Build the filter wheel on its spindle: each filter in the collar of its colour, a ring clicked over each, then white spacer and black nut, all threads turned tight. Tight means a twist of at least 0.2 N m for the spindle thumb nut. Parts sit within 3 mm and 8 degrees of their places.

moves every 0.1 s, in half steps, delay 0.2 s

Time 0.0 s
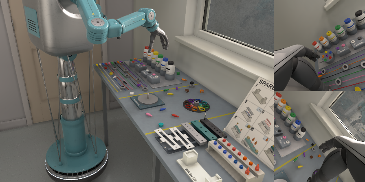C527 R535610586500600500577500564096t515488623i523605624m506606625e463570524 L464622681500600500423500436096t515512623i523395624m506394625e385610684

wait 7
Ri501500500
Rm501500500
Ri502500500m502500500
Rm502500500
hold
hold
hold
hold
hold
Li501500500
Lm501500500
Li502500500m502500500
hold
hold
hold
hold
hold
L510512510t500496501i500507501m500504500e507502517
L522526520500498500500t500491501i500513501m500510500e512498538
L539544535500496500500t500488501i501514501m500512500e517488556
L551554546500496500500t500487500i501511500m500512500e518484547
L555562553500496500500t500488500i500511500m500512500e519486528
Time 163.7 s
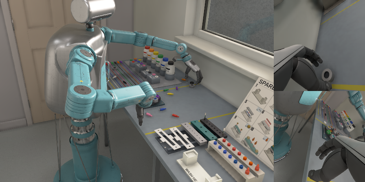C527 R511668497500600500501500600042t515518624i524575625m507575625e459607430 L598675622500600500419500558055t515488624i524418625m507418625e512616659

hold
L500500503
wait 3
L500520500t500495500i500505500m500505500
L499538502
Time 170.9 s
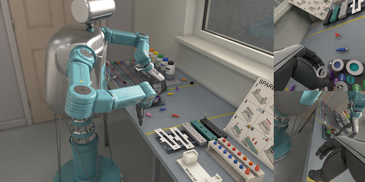C527 R511668497500600500501500600042t515518624i524575625m507575625e459607430 L537669573500600500406500535032t514479625i524433626m506432625e513618656

Lt500505500i500493500m500494500
hold
Lt501502500
hold
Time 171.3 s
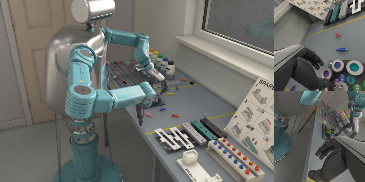C527 R511668497500600500501500600042t515518624i524575625m507575625e459607430 L537669573500600500406500535039t514481625i524428626m506427625e513617656

hold
Lm501500500
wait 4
L492500519502506501500t500504500i500495500m500495500
L483500542502512501500t500505500m500494500
L471502573500522500500
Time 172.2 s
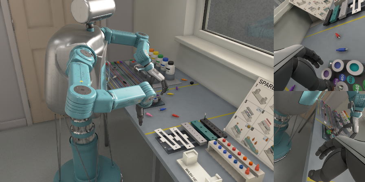C527 R511668497500600500501500600042t515518624i524575625m507575625e459607430 L537669573500600500406500535044t515483625i524424626m507424625e513617656

L461504595499530502500e423478610
L454504604499532502500e403470618
L454504604500532500500e389468606
L452504603500530500500e377466595
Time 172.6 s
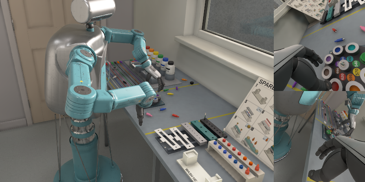C527 R511668497500600500501500600042t515518624i524575625m507575625e459607430 L531670587500600500412500548054t515488625i524419626m507418625e504615672

L451504605502528501500
L449506604500528503500
L448504603500528503500
L446504601500526500500
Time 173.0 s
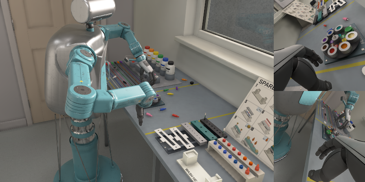C527 R511668498500600500501500600042t515518624i524575625m507575625e459607430 L522670609500600500425500566054t515488625i524419626m507418625e479608693

L444504600500524500500
L443506599502522501500
L443504599502522501500
L440504600502522501500e395486485
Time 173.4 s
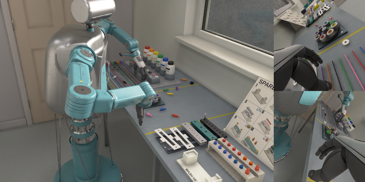C527 R511668498500600500501500600042t515518624i524575625m507575625e459607430 L511671630500600500439500579054t515488625i524419626m507418625e450603700

L440504597500522500500
L436504595500520500500
L435504593502518501500
L433504592502516501500
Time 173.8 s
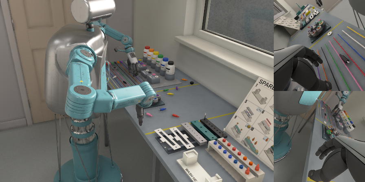C527 R511668497500600500501500600042t515518624i524575625m507575625e459607430 L499672651500600500451500587054t515488625i524419626m507418625e427600698

L433504592502516501500e448504476
L431504591502514501500e453504477
L430504590502512501500e465504480
L430506590500510503500
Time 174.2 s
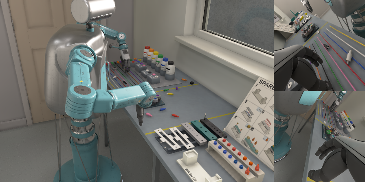C527 R511668497500600500501500600042t515518624i524575625m507575625e459607430 L485673671500600500461500592054t515488625i524419626m507418625e413599693

L430506586500510503500
L443506570502508501500
L458506549502506501500
L479504527
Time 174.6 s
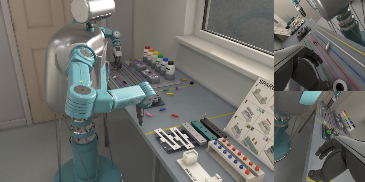C527 R511668497500600500501500600042t515518624i524575625m507575625e459607430 L471674689500600499468501595054t515488625i524419626m507418625e407599689

L493502510
hold
hold
L502520501t500493500i500505500m500505500
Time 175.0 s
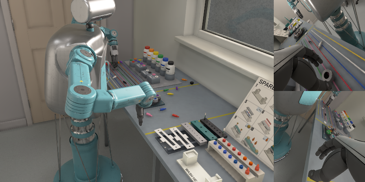C527 R511668497500600500501500600042t515518624i524575625m507575625e459607430 L466674696500600500470500596054t515488625i524419626m507418625e406599689

L503540502
L503538502i500506500m500505500
L503524500t500495500i500506500m500505500
Lt500495500i500506500m500505500
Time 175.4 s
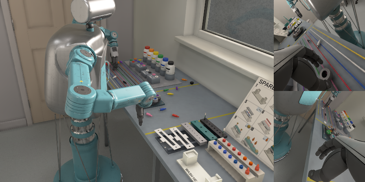C527 R511668497500600500501500600042t515518624i524575625m507575625e459607430 L466678697499600500470500596046t515483625i524422626m507421625e408600690

Li500507500m500505500
Lt500495500i500507500m500505500
Lt500495500i500507500m500505500
Lt500499499i500502499m500505500
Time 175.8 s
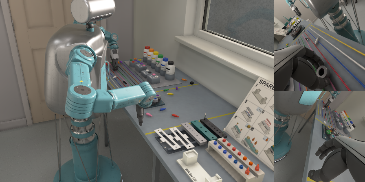C527 R511668497500600500501500600042t515518624i524575625m507575625e459607430 L466681697500600500471500596034t515478625i524430626m507427625e409601690

Lt500497499i500504499m500501500
Lt501491498i499505499m500502499
Lt501486497i499507498m499503498
Lt501485497i499508498m499505498
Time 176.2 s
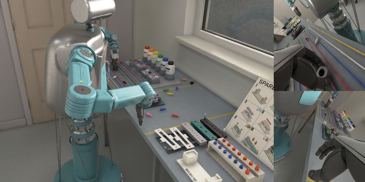C527 R511668497500600500501500600042t515518624i524575625m507575625e459607430 L466681697500600500471500596031t515478625i524433626m507431626e409601690

hold
hold
L501482498
L504462491500502500500
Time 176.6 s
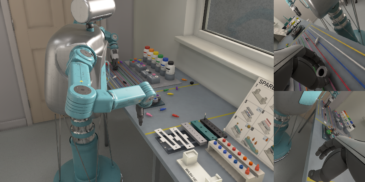C527 R511668497500600500501500600042t515518624i524575625m507575625e459607430 L466681697499600500471500596028t515476624i524434626m506431625e409601690

L515452461500506500500
L528452429500512500500
L534464409500516500500e498494499
L537478402498516499500
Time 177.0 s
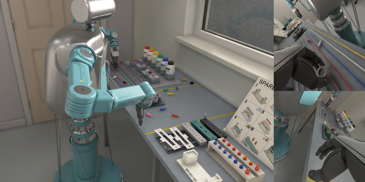C527 R511668498500600500501500600042t515518624i524575625m507575625e459607430 L467675693500600500472500596028t515476624i524434626m506431625e407599689

L538488400498518499500
L539494398498518499500
L539496398500518500500
L539498398500516500500
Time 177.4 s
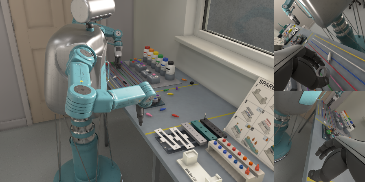C527 R511668497500600500501500600042t515518624i524575625m507575625e459607430 L474669673500600501484499599028t515476624i524434626m506431625e409598690

L539500398498516499500e571512530
L539500398497518500500e588516532
L538500400497518500500e603520528
L537500399498518499500
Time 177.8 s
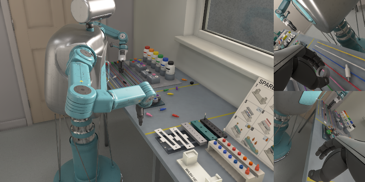C527 R511668497500600500501500600042t515518624i524575625m507575625e459607430 L482669652500600501496499600028t515476624i524434626m506431625e421598696

L537500399498516499500
L539500398498516499500
L539500398498516499500
L539500398500518500500
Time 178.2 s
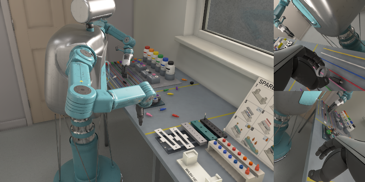C527 R511668497500600500501500600042t515518624i524575625m507575625e459607430 L490669630499600501509499600028t515476624i524434626m506431625e446602700

L539500398500518500500
L538500397498518499500e636512441
L537500399498516499500e624508431
L538500400498516499500e614504421
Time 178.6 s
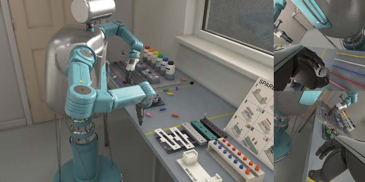C527 R511668498500600500501500600042t515518624i524575625m507575625e459607430 L497669609499600501522499598028t515476624i524434626m506431625e476606694

L539500398498518499500e604510411
L538500397498518499500e591510405
L538500397500518500500
L537500402498516499500
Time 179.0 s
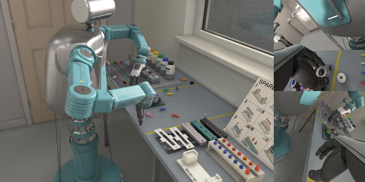C527 R511668498500600500501500600042t515518624i524575625m507575625e459607430 L505669587500600501534500594028t515476624i524434626m506431625e501608677

L529502420498512499500
L520502443498510499500
L511502471
hold
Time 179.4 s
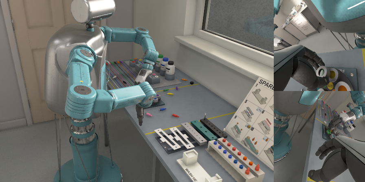C527 R511668497500600500501500600042t515518624i524575625m507575625e459607430 L512670567499600501544500590028t515476624i524434626m506431625e514611657

Lt503487497i498509497m501505498
hold
L500500500
L500504500
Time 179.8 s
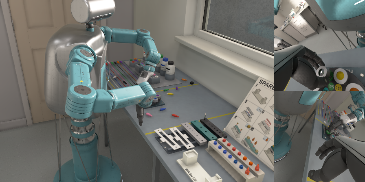C527 R511668498500600500501500600042t515518624i524575625m507575625e459607430 L513670564500600500547500588028t515476624i524434626m506431625e516611653

L497512500
L496520502
L499520502
L500518500
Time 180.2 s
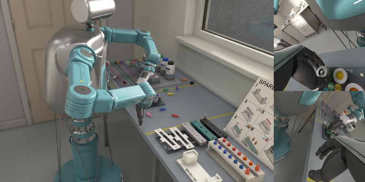C527 R511668497500600500501500600042t515518624i524575625m507575625e459607430 L513671564500600500547500588028t516476625i524434625m507432625e516612653

L500514500e502500497
L500508500
L500504500t500486497i499508498m500504499
hold
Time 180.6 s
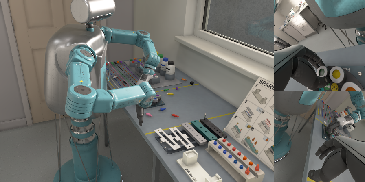C527 R511668497500600500501500600042t515518624i524575625m507575625e459607430 L513675564500600500547500588028t516476625i524434625m507432624e515614653

hold
hold
Lt501493499i499504499m500502499
L500498500t501500500i499500500m500501500
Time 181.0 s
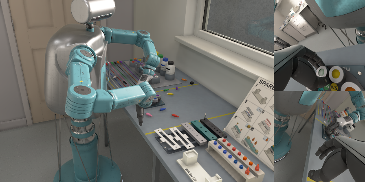C527 R511668497500600500501500600042t515518624i524575625m507575625e459607430 L513675564500600500547500588028t515476624i524434625m507431625e516613653

Lt500501500i500499500m500499500
Lt500501500i500498500m500498500
Lt500502500i500498500m500497500
Lt500503500i500497500m500497500
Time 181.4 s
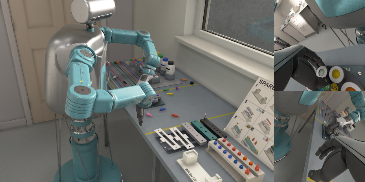C527 R511668497500600500501500600042t515518624i524575625m507575625e459607430 L513675564500600500547500588031t515478625i524433626m507431625e516613653

Lt500506500i500492500m500494500
Lt500504500i500493500m500496500
hold
hold
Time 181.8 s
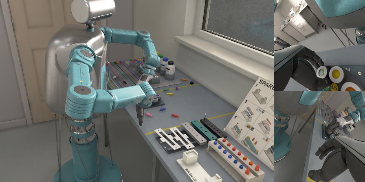C527 R511668497500600500501500600042t515518624i524575625m507575625e459607430 L513675564500600500547500588039t515481625i524428626m507426625e516613653

hold
hold
hold
L500498500
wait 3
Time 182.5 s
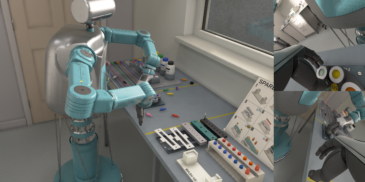C527 R511668497500600500501500600042t515518624i524575625m507575625e459607430 L513675564500600500547500588044t515483625i524424626m507424625e516613653

L500488500t500497500i500501500
L500476500500498500500t501492499i499503500m499502500
L501476498501490498500t500496500i500503500
L501484496503482500500t500497500i500502500m500501500
L501494496503482500500t500494499i500504499m500503499
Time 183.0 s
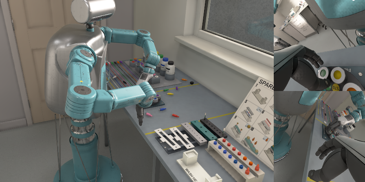C527 R511668497500600500501500600042t515518624i524575625m507575625e459607430 L513672564500600500546500589041t515480625i524425626m507424625e516612653

L501500498500486500500t500499500i500501500m500500501
L501502498500492500500t500502500m500501501
hold
L500500500m500501500
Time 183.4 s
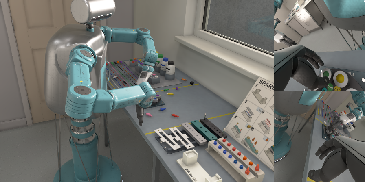C527 R511668497500600500501500600042t515518624i524575625m507575625e459607430 L513670563500600501536499593032t515475624i524428625m506427625e516610654

hold
hold
hold
Lt500498500i500503500m500504500
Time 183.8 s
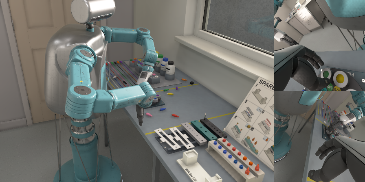C527 R511668497500600500501500600042t515518624i524575625m507575625e459607430 L513671563500600502534498594036t515478624i524427626m506427626e516610654

Lt500495500i500506500m500506500
Lm500506500
Lt500496500i500506500m500506500
Lt500496500i500506500m500506500
Lt500496500i500506500m500506500
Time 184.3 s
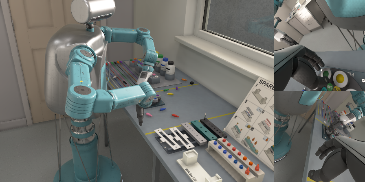C527 R511668497500600500501500600042t515518624i524575625m507575625e459607430 L513671563500600502535498594026t515474624i524433626m506433626e516610654

Lt500496500i500506500m500506500
Lt500496500i500506500m500506500
Lt500496500i500506500m500506500
Lt500496500i500506499m500506499
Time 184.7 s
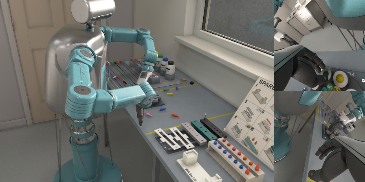C527 R511668497500600500501500600042t515518624i524575625m507575625e459607430 L513671563500600502535498594014t515470624i524440626m506441626e516610654

Lt500495500i500507499m500506499
Lt500495500i500505500
Lt500495500
Lt500495500
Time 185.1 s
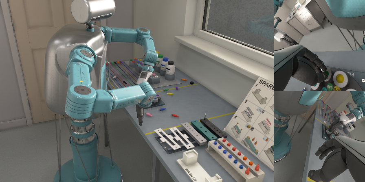C527 R511668497500600500501500600042t515518624i524575625m507575625e459607430 L513671563500600502535498594001t516464624i524448625m506448625e516610654

Lt500495500
Lt500497499i499502499m500501500
Lt500493498i499504499m500504499
Lt500494498i499503499m500503499
Lt500497499i499502499m500502499
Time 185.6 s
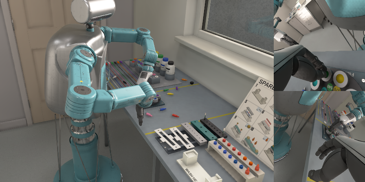C527 R511668497500600500501500600042t515518624i524575625m507575625e459607430 L513671563500600502535498594000t515459624i524450626m507450625e516610654

Lt500498499i499501499m499501499
L500502500t500497499
L500504500
L500512500
L500524500
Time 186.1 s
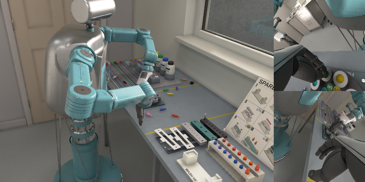C527 R511668497500600500501500600042t515518624i524575625m507575625e459607430 L513671563500600502535498594000t515459624i524450625m506450625e516610654

L500528500
Li500501500
L502522504
hold
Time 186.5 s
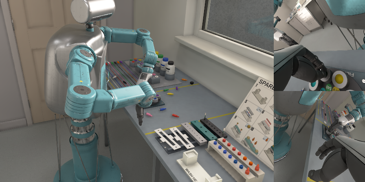C527 R511668497501600500501500600042t515518624i524575625m507575625e459607430 L513673562500600501534499594000t515460624i523452624m506451624e515611653

hold
L501498506
L500478510503498500500i501498501e501476506
L493476520501486498500
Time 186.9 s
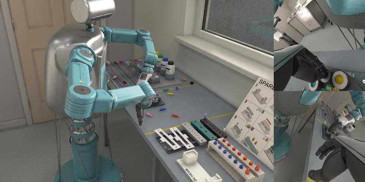C527 R511668497500600500501500600042t515518624i524575625m507575625e459607430 L513673562500600501534499594000t514460625i523453624m506451624e516612653

L485486536501472498500
L481496545500466500500i499502499
L483500545500468500500
L489508526500478500500t500497499
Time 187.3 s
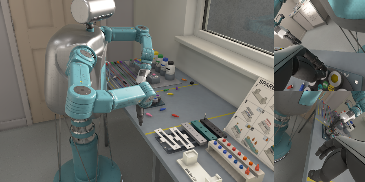C527 R511668497500600500501500600042t515518624i524575625m507575625e459607430 L511669568501600502522498598000t515459624i524450625m506450625e514607658

L494518508
L499530502
L502534501
L502528501
